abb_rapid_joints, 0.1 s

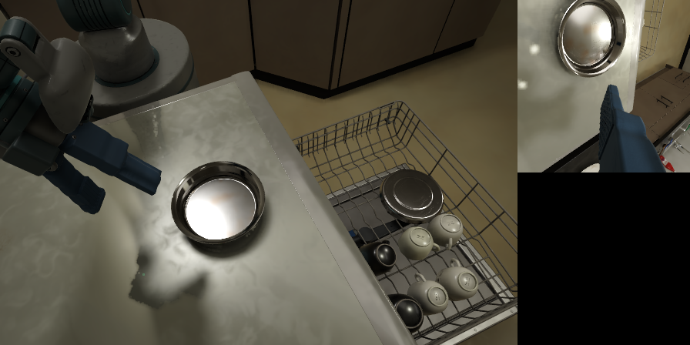R joints 15 15 102 44 61 -11, 585 8 794, 30 55 -78, 33 71 63, 90. Torso joints 18. Camera 857 65 1142, -54 16 -83, 38 92 -7
MoveAbsJ [15.0,14.9,101.8,44.2,61.1,-10.7], vmax, fine, tool0;
g_MoveTo 90.0;
Set_torso [17.9];

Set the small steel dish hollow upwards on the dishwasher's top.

Stop;
